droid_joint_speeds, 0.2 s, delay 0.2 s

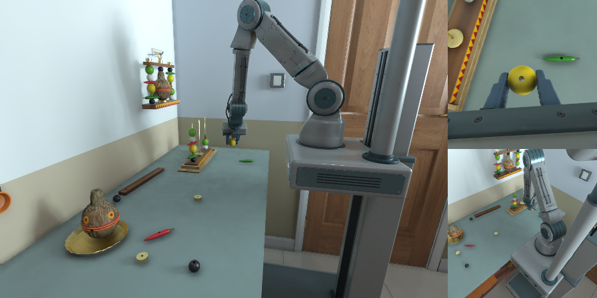R joints 12 39 -14 133 -130 23 -2, 424 -269 135, 19 -54 -82, -94 -33 0, 37. Torso joints 591. Base. Camera 229 862 434, 20 -94 -28, -98 -21 1

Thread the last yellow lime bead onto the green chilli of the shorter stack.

[0.17, -0.21, -0.23, -0.59, -0.33, -0.81, -0.63, 0.72, 0.000, 0.000, 0.000, 0.00]
